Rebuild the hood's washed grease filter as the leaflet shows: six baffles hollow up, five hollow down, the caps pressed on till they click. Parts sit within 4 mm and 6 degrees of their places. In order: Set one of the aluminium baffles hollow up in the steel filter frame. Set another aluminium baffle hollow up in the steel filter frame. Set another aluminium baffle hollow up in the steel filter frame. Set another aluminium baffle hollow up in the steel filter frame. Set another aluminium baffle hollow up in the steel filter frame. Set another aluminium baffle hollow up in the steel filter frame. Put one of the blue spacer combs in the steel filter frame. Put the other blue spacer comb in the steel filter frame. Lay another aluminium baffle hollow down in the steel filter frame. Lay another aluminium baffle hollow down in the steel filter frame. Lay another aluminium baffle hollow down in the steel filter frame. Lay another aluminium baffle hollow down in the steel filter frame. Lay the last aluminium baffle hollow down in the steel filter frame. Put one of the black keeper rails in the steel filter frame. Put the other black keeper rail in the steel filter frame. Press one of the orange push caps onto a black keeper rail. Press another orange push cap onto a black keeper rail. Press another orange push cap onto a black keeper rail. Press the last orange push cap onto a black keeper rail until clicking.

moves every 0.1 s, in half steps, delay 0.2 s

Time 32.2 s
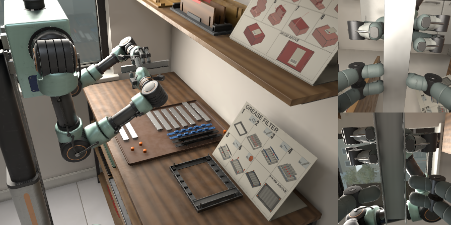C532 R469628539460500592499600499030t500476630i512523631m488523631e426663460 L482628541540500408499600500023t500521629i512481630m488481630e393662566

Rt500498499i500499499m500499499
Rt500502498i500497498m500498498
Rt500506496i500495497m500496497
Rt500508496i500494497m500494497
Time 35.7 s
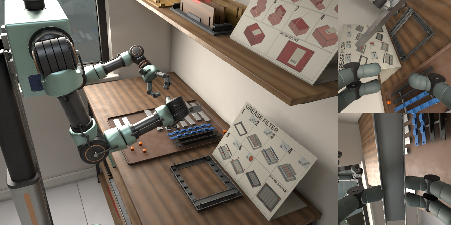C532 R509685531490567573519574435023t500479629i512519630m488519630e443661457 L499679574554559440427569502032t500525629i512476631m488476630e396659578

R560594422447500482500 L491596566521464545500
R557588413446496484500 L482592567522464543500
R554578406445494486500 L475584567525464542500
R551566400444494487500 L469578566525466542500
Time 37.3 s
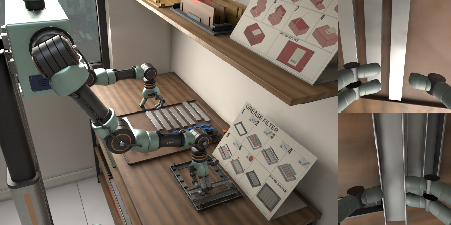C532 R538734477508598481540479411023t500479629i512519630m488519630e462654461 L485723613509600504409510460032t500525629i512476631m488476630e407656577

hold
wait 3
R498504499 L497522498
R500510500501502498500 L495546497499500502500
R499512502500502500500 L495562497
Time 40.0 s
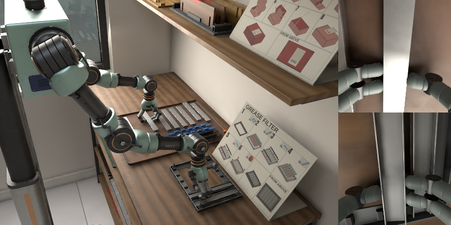C532 R539740478512598483539479410027t500476629i512520630m488521630e463654462 L480740610500600500409500459025t500522630i512480631m488480631e412653579

Rt500499500i500502500m500502500 Lt500494497m500504498
Lt500493497i500506498m500505498
hold
Lm500506498
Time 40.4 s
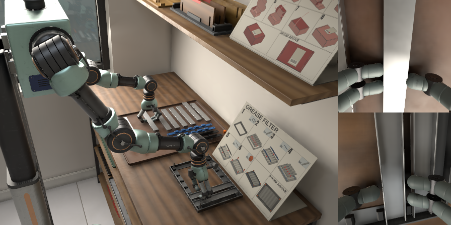C532 R539740478512598483539479410033t500474629i512523630m488523630e462654462 L480741610500600500409500460024t500521628i512481630m488481630e412653578

Lt500494498
hold
hold
R498494499
R498486499
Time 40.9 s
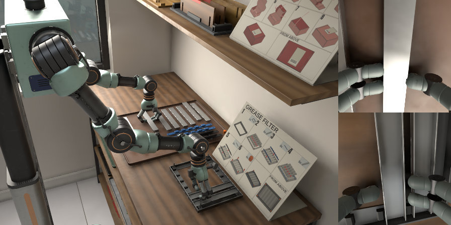C532 R539740478512598483539479410033t500474629i512524630m488523630e462654462 L480741610500600500409500460023t500521629i512481630m488481630e412653578

R498474499
R498446499i500501500 L497498498
R497424501 L497492498
R497426501 L498470499
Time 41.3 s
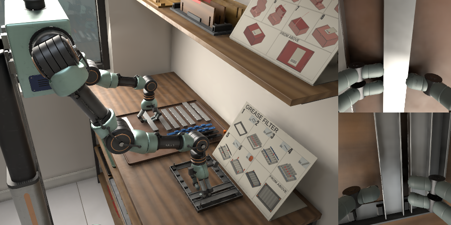C532 R539736478512598483539479410033t500474629i512524630m488524630e461654461 L480741610500600500409500460023t500521629i512481630m488481630e412653578

R497446501 L500446500
R500464507503500499500 L504424493497502498500
R501474520511502498500 L511414479490510493500
R504460548527502496500 L532420451478524483500
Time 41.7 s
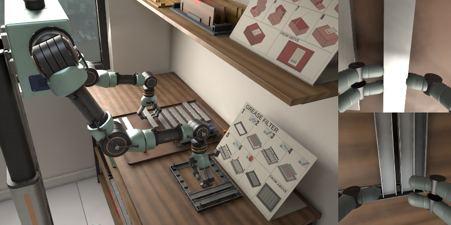C532 R539723478512598483539479410033t500474629i512525631m488524630e458656459 L480733610500600500409500460023t500521629i512481630m488481630e410655578

R506440575542502494500 L547438423466536471500
R500422595551502495500 L559442409460544462500
R493412605557500497500 L562434402459550457500
R481408607560498503500 L558422404461550451500
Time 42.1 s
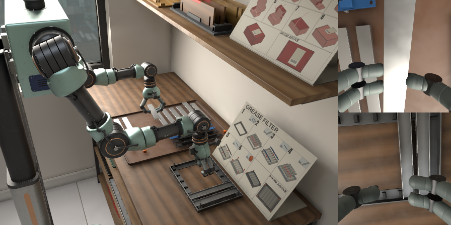C532 R541713491516599504537498407033t500474629i512525631m488524630e458656458 L488718598513597481403509477023t500521629i512481630m488481630e407656576

R470408605561494509500 L553414408463548447500
R456404600562492514500 L547404413466544442500
R443400599565490518500 L542392417467544438500
R429402587563486524500 L531384423469542434500
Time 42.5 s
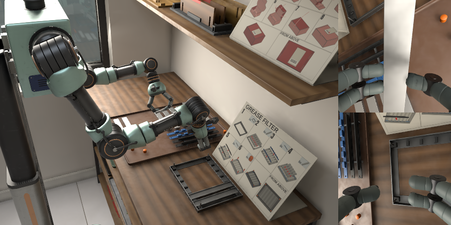C532 R536694514512589545538537416033t500474629i512525631m488524630e457657457 L500702578532579449409540505023t500521629i512481630m488481630e408656575

R421404577561484530500 L524376430470538433500
R412404562560482536500 L513374439471534431500
R405400550562480540500 L506368447470532428500
R404394533563478546500 L496366455473528428500
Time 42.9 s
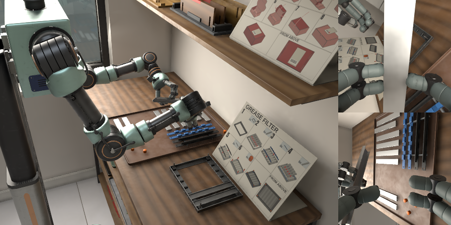C532 R521673532492562578534575444033t500474629i512525631m488524630e455658456 L507677561544547423441579515023t500521629i512481630m488481630e408656574

R406394520561476549500 L491372463474522430500
R420408517553478544500 L489400474478516445500
R436432521539484532500 L490438486487508465500
R458462525521490519500 L493468496492504483500
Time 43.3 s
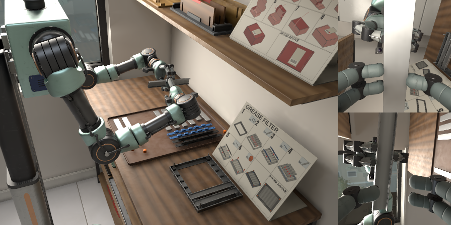C532 R501651539466517593511598486033t500474629i512525631m488524630e451659454 L506649552542509410489599505023t500521629i512481630m488481630e409656573

R476486525507496507500
R489496517
L498500499500500500500
hold
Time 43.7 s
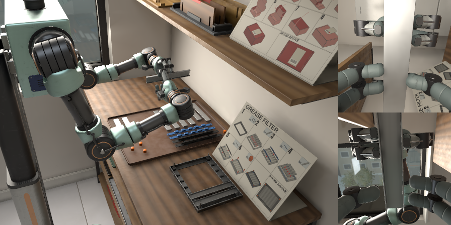C532 R494644545460501592500600499033t500474629i512525631m488524630e446660460 L506643551540500408500600500023t500521629i512481630m488481630e410656573

hold
hold
R496500507
R493500515500498500500
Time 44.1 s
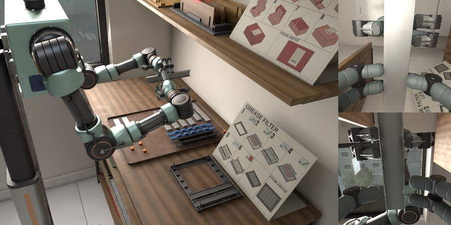C532 R494644545460501592500600499033t500474629i512525631m488524630e446660460 L506643551540500408500600500023t500521629i512481630m488481630e410656573

R490498520
R491498518
R493498510
R496498502
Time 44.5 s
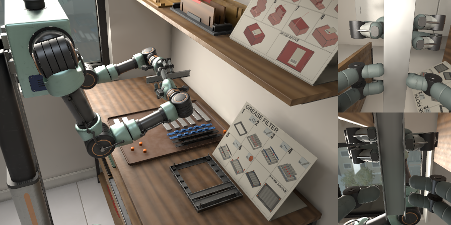C532 R493644548459501591500600499033t500474629i512525631m488524630e445660462 L506643551540500408500600500023t500521629i512481630m488481630e410656573

hold
hold
hold
Rt500505500i500496500m500496500
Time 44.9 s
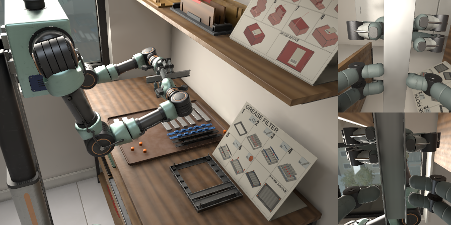C532 R492644549459501591500600499033t500474629i512525631m488524630e445660464 L506643551540500408500600500023t500521629i512481630m488481630e410656573

Ri500495500
Rt500505500i500495500m500496500
Rt500498500i500495500m500496500
Rt500498500i500499500m500500501
Rt500502498i500498498m500498499
